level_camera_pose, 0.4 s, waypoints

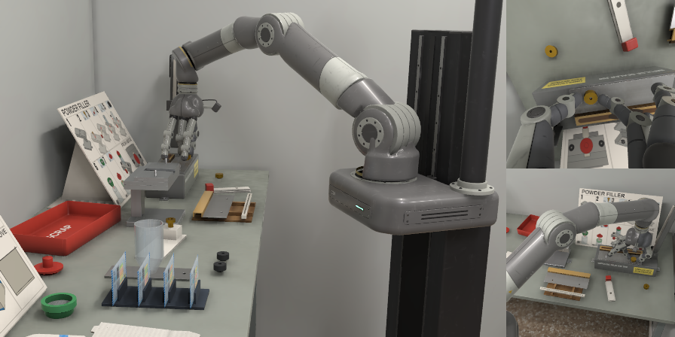R -195 393 1962, -2 100 -5, -23 -5 -97, 27, tips 0 -27 175, 30 109 168, 0 23 177, -30 109 169. Base. Camera 493, 0 22 98, 100 -2 0
R451598740498600495477495403027t500500500i500500500m500500500r500500500 B500500500

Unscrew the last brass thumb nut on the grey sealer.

R451598740495600497416495446032t500498501i500515489m500502501r500515489
